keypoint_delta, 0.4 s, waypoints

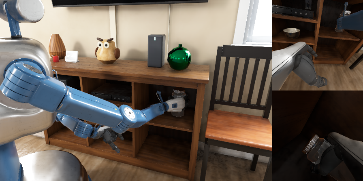R 336 571 1425, 32 4 95, 95 -7 -31, 64, tips 22 18 176, 29 109 177, 6 98 177, -18 101 172, -40 131 154. L -112 756 1065, 66 74 -8, -12 0 -99, 73, tips 21 -2 177, 21 -131 178, 9 -62 106, -14 -57 94, -30 -55 84. Camera 1130, 0 34 94, 100 1 0

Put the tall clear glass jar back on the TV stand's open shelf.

R502500500511502496483505507t501523498i500486500m500498499r500497499l501500500 L500500500500501504500500495t500500500i500500500m500500499r500500500l500499499
